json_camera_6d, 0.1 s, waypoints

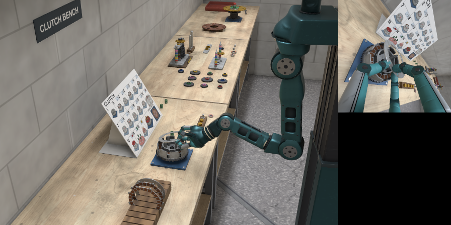R 50 110 1746, -63 8 77, 46 -76 45, 13, tips 0 -20 153, 2 1 146, -18 10 153. Base. Camera 1905, -2 -88 -47
{"arm": {"position": [0.050, 0.110, 1.746], "rotation": [-0.627, -0.640, -0.444, 0.458, -0.764, 0.454], "gripper": 0.013, "thumb": [0.000, -0.020, 0.153], "index": [0.002, 0.001, 0.146], "middle": [-0.018, 0.010, 0.153]}, "base": [0.000, 0.000, 0.000]}

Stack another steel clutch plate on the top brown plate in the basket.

{"arm": {"position": [0.050, 0.126, 1.756], "rotation": [-0.626, -0.642, -0.442, 0.461, -0.762, 0.455], "gripper": 0.016, "thumb": [0.000, -0.019, 0.152], "index": [-0.009, -0.005, 0.137], "middle": [-0.017, 0.010, 0.153]}, "base": [0.000, 0.000, 0.000]}
